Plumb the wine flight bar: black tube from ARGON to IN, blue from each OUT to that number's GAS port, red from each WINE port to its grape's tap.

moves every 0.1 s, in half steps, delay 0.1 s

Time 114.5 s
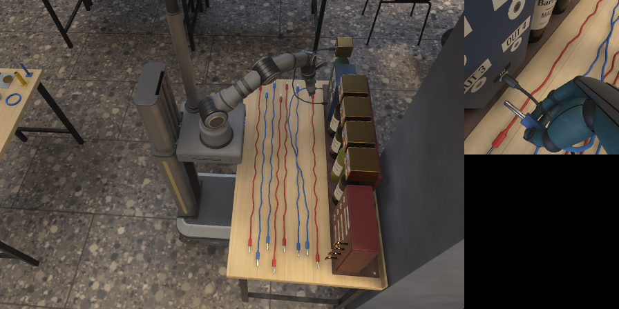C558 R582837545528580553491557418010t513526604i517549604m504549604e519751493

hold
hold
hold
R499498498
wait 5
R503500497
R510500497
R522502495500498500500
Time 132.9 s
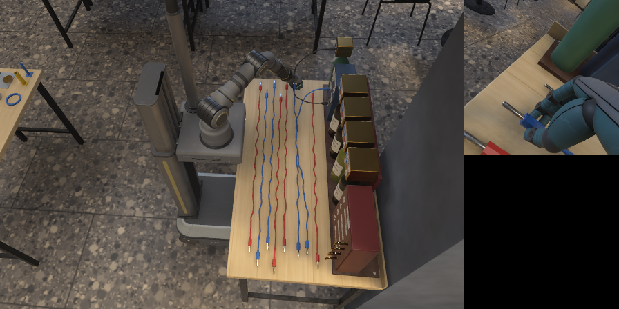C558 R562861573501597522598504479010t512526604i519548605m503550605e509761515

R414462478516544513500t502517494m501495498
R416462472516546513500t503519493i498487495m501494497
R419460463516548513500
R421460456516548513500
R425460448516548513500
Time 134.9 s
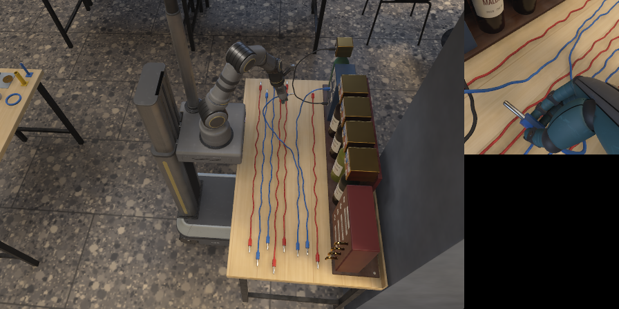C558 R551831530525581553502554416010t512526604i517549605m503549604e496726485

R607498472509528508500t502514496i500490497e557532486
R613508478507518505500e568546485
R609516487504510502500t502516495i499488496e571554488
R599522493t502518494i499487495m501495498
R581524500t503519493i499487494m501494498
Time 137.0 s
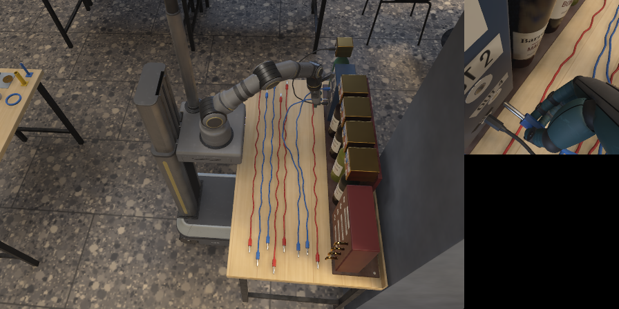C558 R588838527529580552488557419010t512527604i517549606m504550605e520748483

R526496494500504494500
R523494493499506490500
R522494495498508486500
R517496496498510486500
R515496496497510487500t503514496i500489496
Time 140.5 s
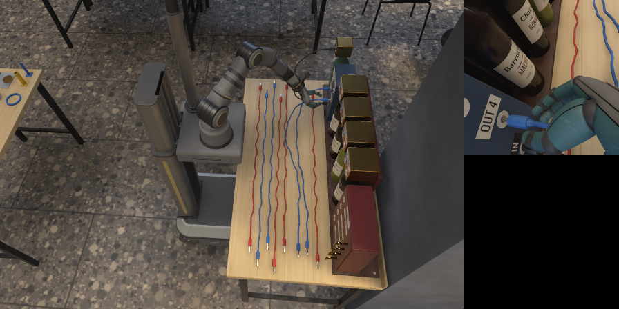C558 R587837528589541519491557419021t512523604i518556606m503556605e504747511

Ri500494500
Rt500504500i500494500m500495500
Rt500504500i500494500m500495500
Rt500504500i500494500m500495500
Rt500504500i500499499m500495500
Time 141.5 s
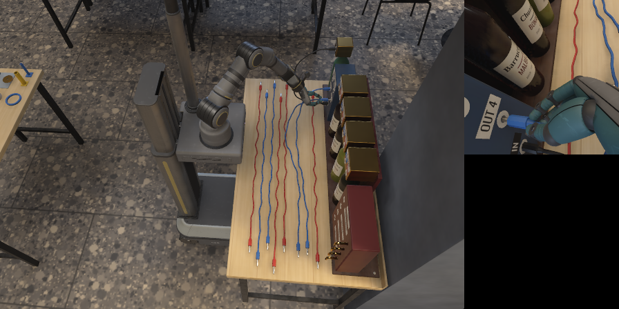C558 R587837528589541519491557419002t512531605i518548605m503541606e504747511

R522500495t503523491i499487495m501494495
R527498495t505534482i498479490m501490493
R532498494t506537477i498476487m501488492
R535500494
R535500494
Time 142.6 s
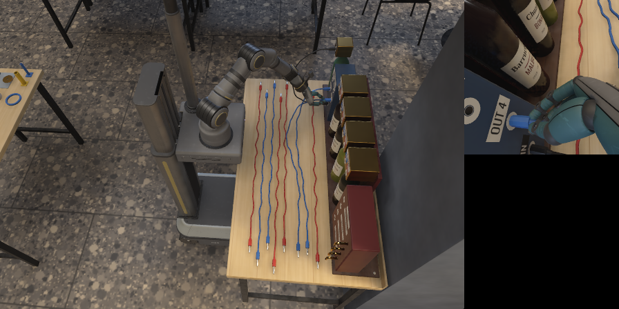C558 R591837528589541519491557419000t512535604i519548605m504539604e506749510

R492500499
hold
hold
Rt506534479
Rt504524487i498482491m500497497
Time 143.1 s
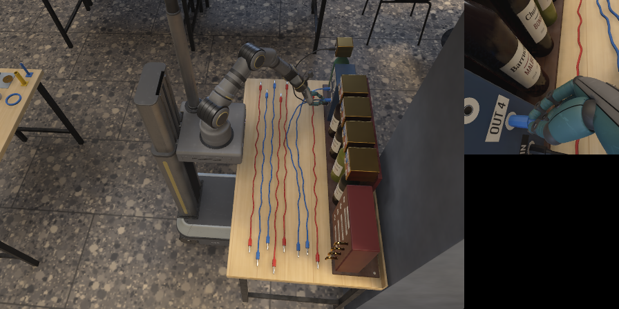C558 R591837528589541518490557419000t512535604i519549605m504539604e506748511

Rt501503497i499497497m500509500
Rt500487501i500507500m500515502
Rt501484501i501509500m500515502
Rt500484501i500509500m501517501
Rt500493500i500504500m500508500
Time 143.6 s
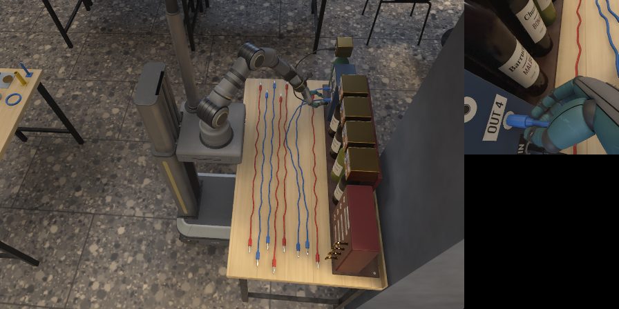C558 R590837528589541519491557419022t513522604i518557605m503555605e505748511

Rt500499500m500503500
R499500498m500499500
R496494498i500499500
R490486498
R480472498500496503500
R470462499501492507500
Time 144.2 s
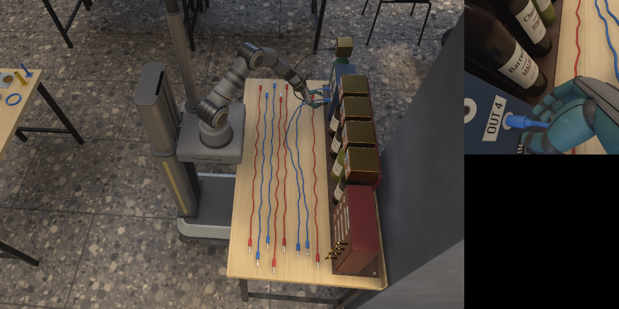C558 R588836528589541519491557419025t513521604i518558605m504558605e504746510

R458454496499486514500
R450452493497480521500
R441454492498472528500
R438460495496468532500
R435466497497466537500
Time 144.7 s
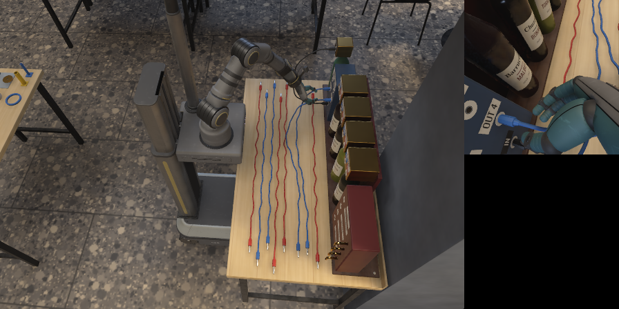C558 R578827527579554531495555417025t513521604i518558605m504558605e498734501

R433470501496464535500
R431476508496462535500
R431480514494462534500
R431486521492460531500
R433492525488460526500
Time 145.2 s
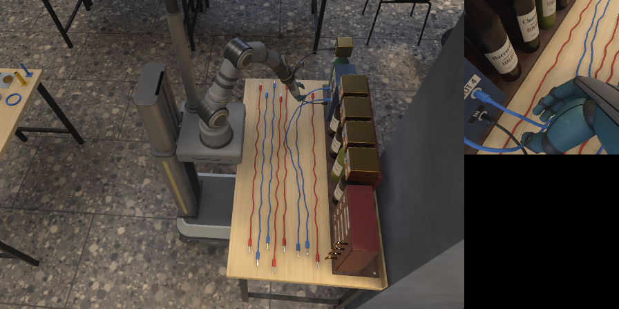C558 R563823530554571545504551414025t513521604i518558605m504558605e493726491

R435498531486458517500
R437502534483456511500
R442504536483454504500
R443508538480454498500
R445512541481454495500
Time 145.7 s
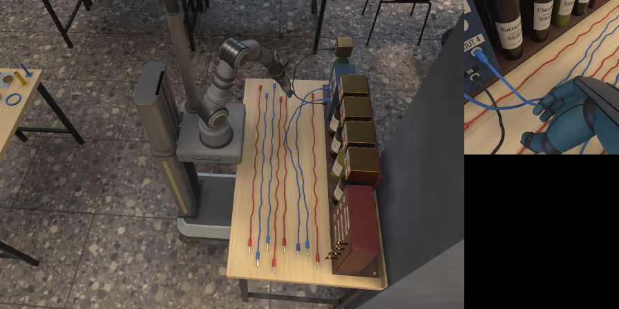C558 R550824537534580550527542413025t513521604i518558605m504558605e489724490

R447514542479454494500
R449516545481454495500
R452518546481452495500
R456522547481452495500e495510531
R459524550479452494500
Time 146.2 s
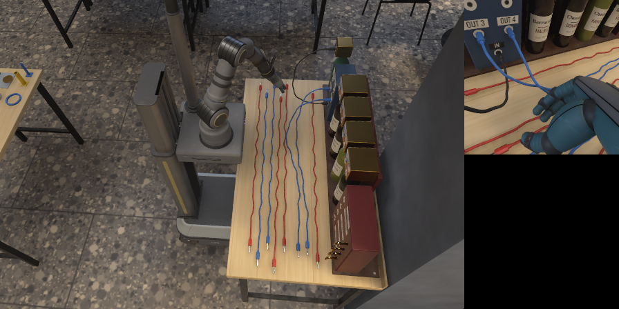C558 R538828547520586546558527424025t513521604i518558605m504558605e488725494

R463526552479454494500
R467528554479454494500
R473530554482454494500
R477534556482454494500
R484536555482454494500
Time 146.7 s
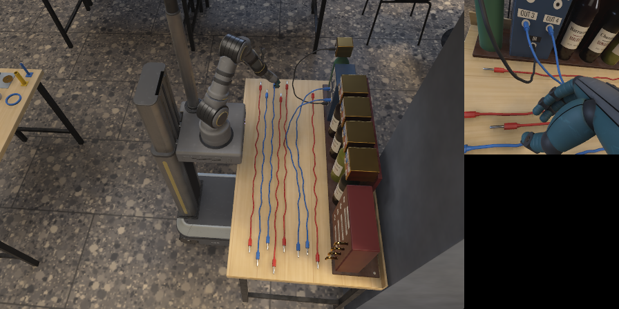C558 R532834558510592538581515443025t513521604i518558605m504558605e489729502

R491538557479454494500
R496540558479454494500
R502542558479452494500
R506544557482452494500
R512546558482454494500
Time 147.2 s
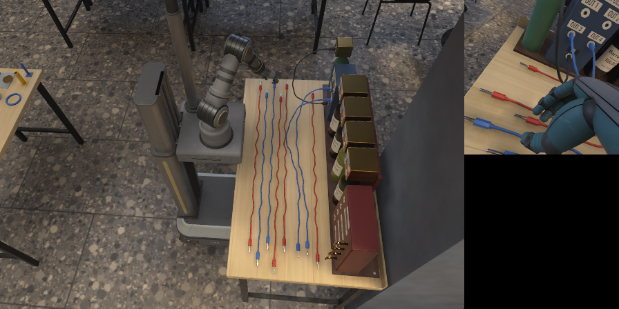C558 R531842569504596528594505468025t513521604i518558605m504558605e493738511

R515546555483458496500
R515544552485462494500
R515536542489470496500
R511526532492480496500
R508514519496488498500
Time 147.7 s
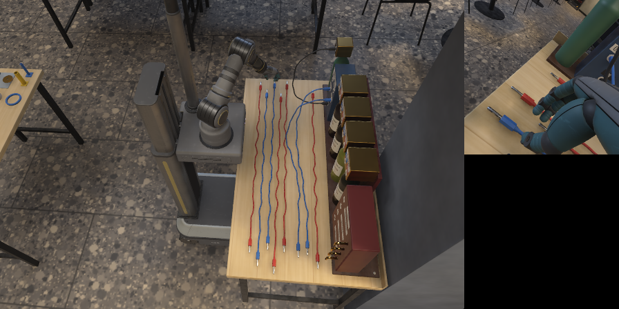C558 R534851579501598518600500492025t513521604i518558605m504558605e496747517

hold
R501502502
hold
hold
R504508499
R508518501500502500500
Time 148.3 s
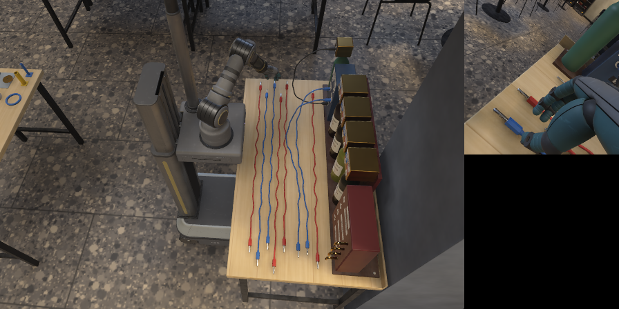C558 R534852580501598517600500494025t513521604i518558605m504558605e497748518

R517536504
R522550505501504502500
R524564506
R522568505
R517562504
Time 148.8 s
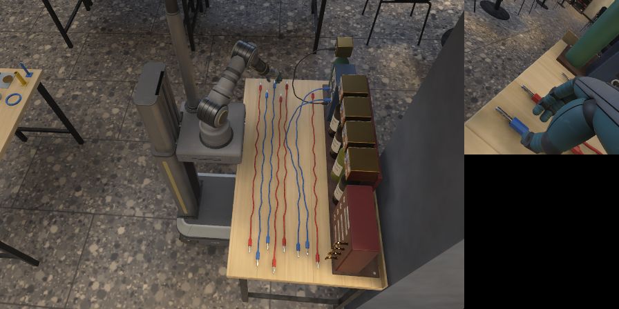C558 R537860581501598517600501492025t513521604i518558605m504558605e499757522

R510550502
R506534500
R503520500
hold
R500506500
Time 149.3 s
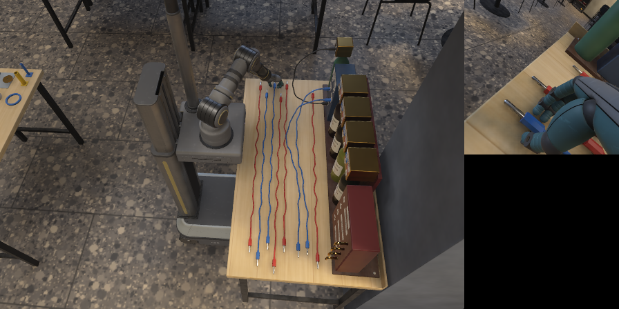C558 R539869582501598518600500492024t513521604i518558605m504557604e500763524

R500506500500500500500m500501502
Rt500502500i500499500m500500502
Rt500504500i500497500m500498501
Rt500504500m500497501
Rt500504500i500496500
Rt500504500i500496500
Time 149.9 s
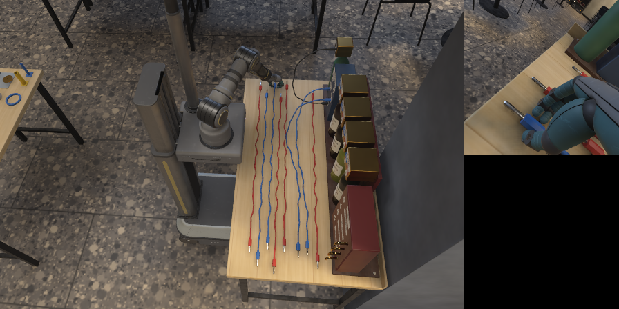C558 R540869582502598517600499492018t513524604i518554605m503554604e500763524

Rt500504500i500496500m500497501
Rt500504500i500496500
Rt500499500i500501500m500497501
Rm500497501
Rm500497501
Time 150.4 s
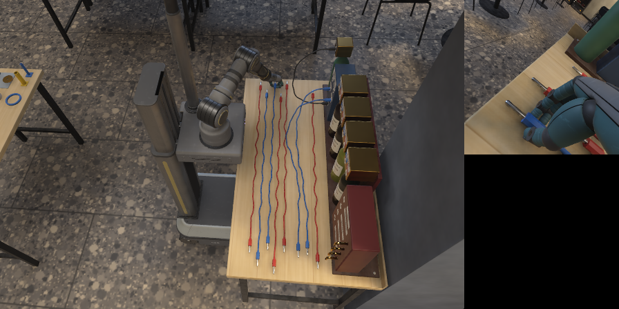C558 R540868582502598517600499492014t513526605i518552605m503552604e500763524

Rm500497501
Rm500496501
Rm500498501
Rt501508498i500496499m500499500
Rt501516495i500491497m500498498
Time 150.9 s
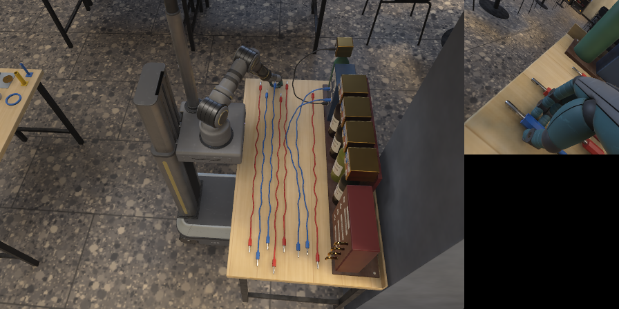C558 R540868582502598517600499492013t513525604i518552605m504550605e500763524

Rt502521493i499488496m500495498
Rt501518493m500494498
hold
Rm500493498
Rt502516494
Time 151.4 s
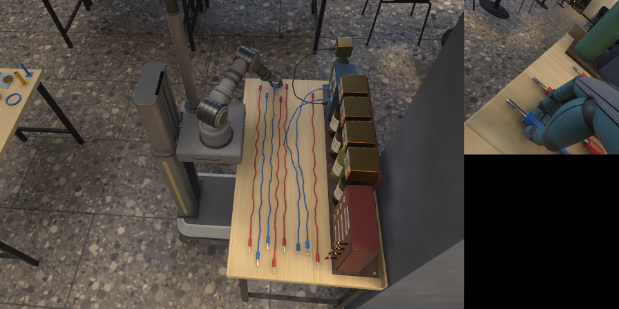C558 R540869582502598517600499492010t513529604i517551605m503551604e500763524

hold
hold
R496500495
R496490495501502502500
R495474491503506503500
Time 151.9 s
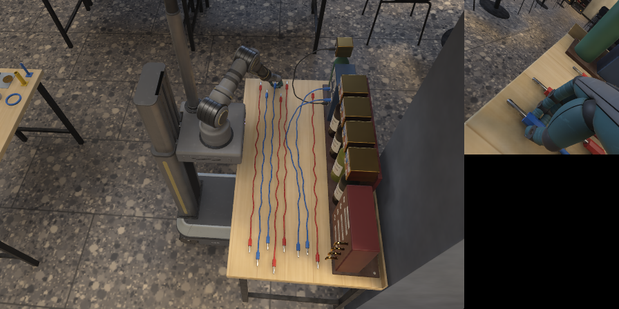C558 R540868582502598517600500492010t513529604i517551605m503550604e500763524

R493456485503512503500
R490440472507520505500t500510496i500492497m501496498
R485432458508530506500
R481432440511538507500
R482436426512544508500t500513496m500495498e485426460
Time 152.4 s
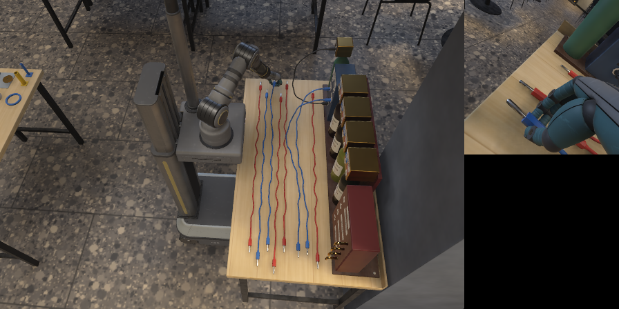C558 R537859578501598521598503481010t513528604i517551604m504550604e499752519

R482444416513546510500t501516495i500491497e482428457
R483448412513548510500t501517494i500490496m500494497
R484452409512548511500
R486454409512548511500t501517494i500489496m501493497
R489456415512548511500
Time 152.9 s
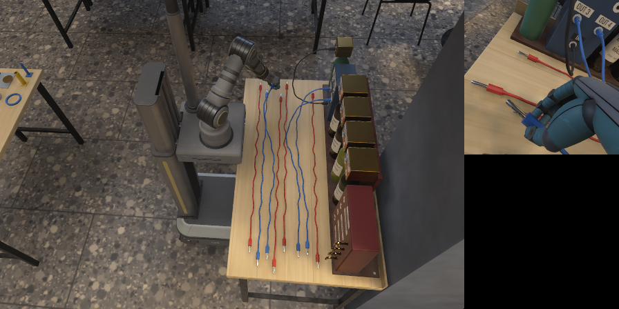C558 R534848562503595530587512452010t513528604i518550604m503550604e496739510

R495454423513550510500
R500454432513550510500
R505450441513550510500
R510448447513548510500
R517448452513548510500t502515495i499492497
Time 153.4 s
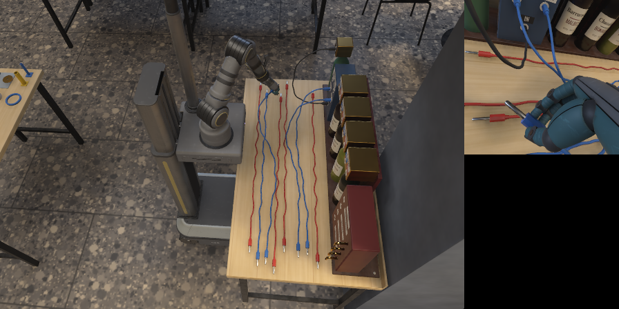C558 R534839548509593537565523427010t512528604i518550604m504550605e493730499

R524448457513548510500t502517494i499491497
R529448460512548511500t502512496i499494498m499494498
R536448465513548510500
R542448470513548510500
R547452476513548510500
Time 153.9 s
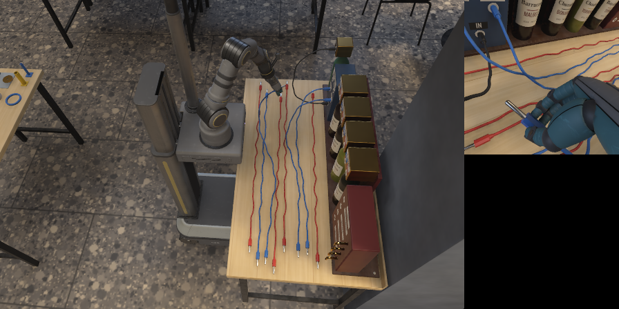C558 R539828540516590541536534413010t512528604i518551605m503550605e491725491

R551454480513548510500
R559458487513546510500
R568462490513544510500
R582468499512540508500
R596474505511534507500
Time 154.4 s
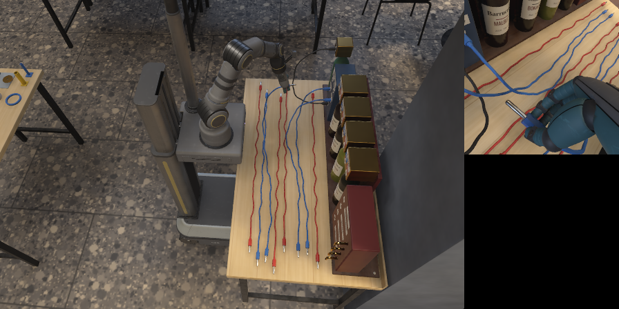C558 R552819537524587543501544410010t512528604i518551605m503550605e495727489

R608484516507524505500
R612492524504516502500t502513496i499492498m501493497
R606504526503508500500t502515495i499491497m501492496e573568522
R593512526t502517494i499489496e569572517
R575518523
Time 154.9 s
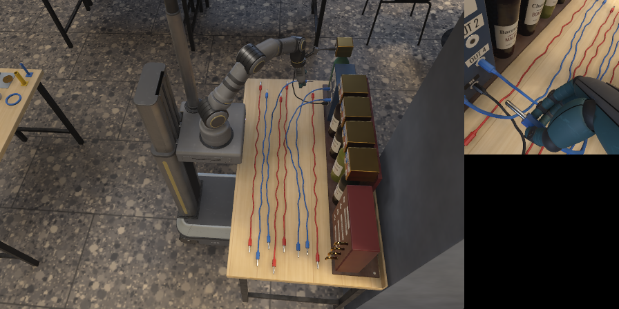C558 R571817541527586543490547412010t512528604i517550605m503550605e509738493

R556518520t502518494i500489496m500491496
R538514515
R525508511
R514504504t502513496i500493498m501494497
hold
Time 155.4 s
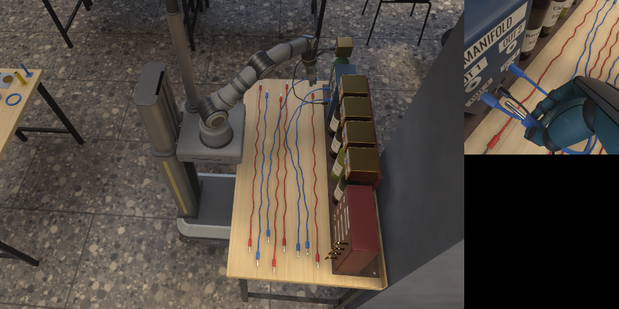C558 R581821545527586543490547412010t512528604i518550605m503550605e515747496

hold
hold
hold
hold
hold
hold
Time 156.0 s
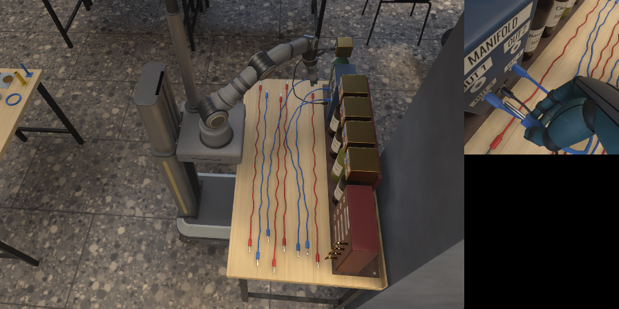C558 R582821545528586543490547412010t512528604i518550605m504550605e515747496

hold
hold
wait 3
R506498498
R512498498
R523498496
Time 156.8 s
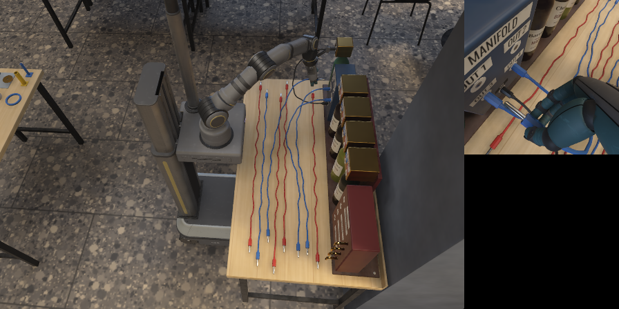C558 R582821545528586543490547412010t512528604i518550605m504550605e515748496

R531500497
R537500495
R539500493
R539498493
R533496493500500497500
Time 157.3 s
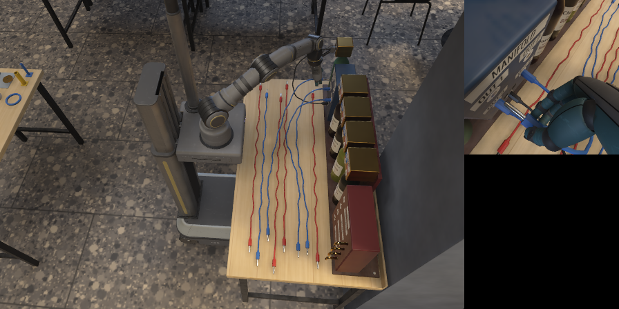C558 R589821545527586543490547412010t512528604i518550605m504550605e518754498

R529496494499502493500
R525496495499504490500
R522496495500506487500
R519498495498508486500t503513496m500493497
R516498494t504514496i499492497
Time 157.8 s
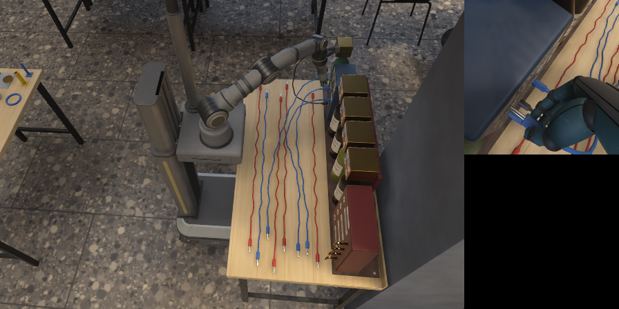C558 R594820544533585542491547412010t512528604i518550605m503550605e519756499

R515498496499506490500t504516494i499491496m500492496
Rt505518494i499490496
Rt505519493i500489496m501491496
hold
hold
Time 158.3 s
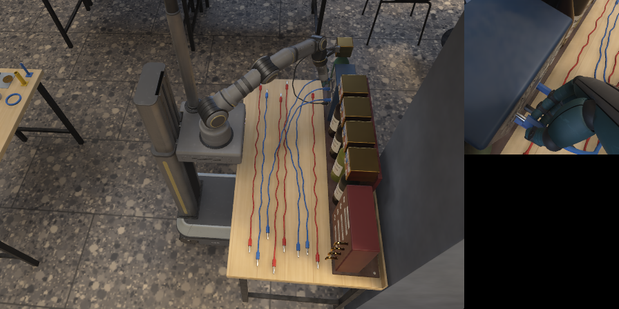C558 R596820544538583541490547412009t512528604i517550605m503550604e518756500

hold
Rt505518494i499490496m500492497
R503498497t502509497i499495498m500496498
R500498497t500499500i501500500m501500500
Ri500501500m500501500
Rt500499500i500502500m500502500
R499500498499502496500t501498500i500502500m500502500
R496500501498504491500t501497500i500503500m500503500
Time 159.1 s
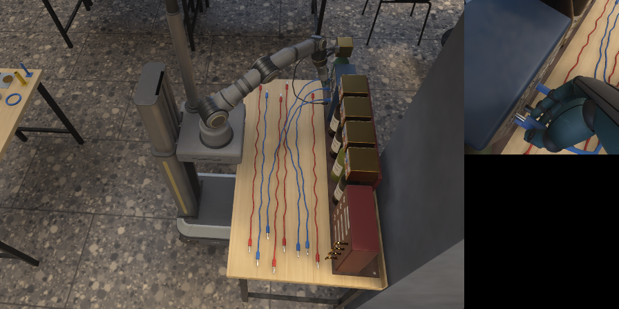C558 R596820544538583540490547412014t511525604i518552605m504552605e518756499

R490500501499508483500t500497500i500503500m500503500
R487500500498514476500t500497500
R484502500496518467500i500502500
R481502503496522461500t501499500m500501500
R480504504495522457500
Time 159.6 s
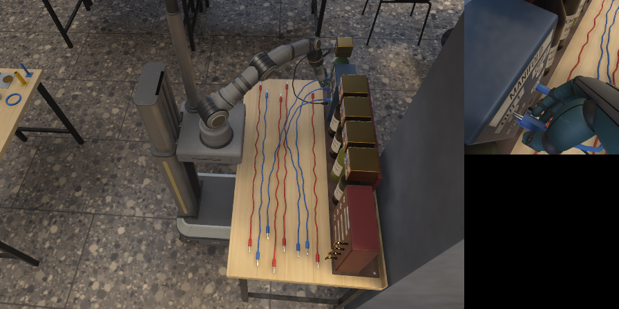C558 R594821544553577535490547412021t512522604i518555605m504555605e514750501

R480502504497524456500i500501500m500501500
R479504502494524455500
R480504504495524457500
R481504503495522460500
R484504503497520463500
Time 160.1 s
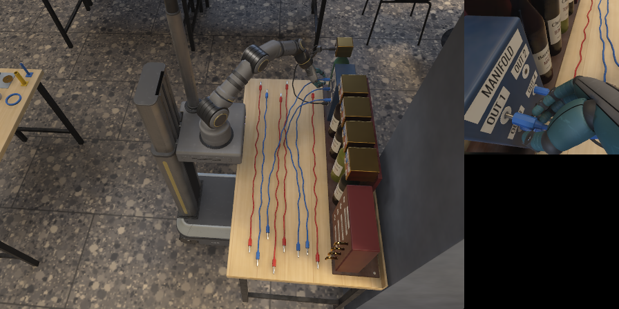C558 R591821545578558522490547412022t513522604i518557605m504556605e507748508

R487502503497516471500
R491502502499512480500
R494500500498506488500
R499500498
hold
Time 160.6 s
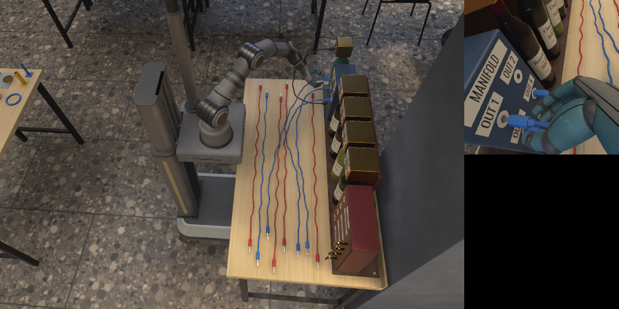C558 R589821545588545514490547412022t513522604i518557605m504556605e505750513

Rt500503500i500498500m500498500
Rt500505500i500496500m500496500
Rt500505500
Rt500505500i500496500m500496500
Rt500504500i500496500m500496500
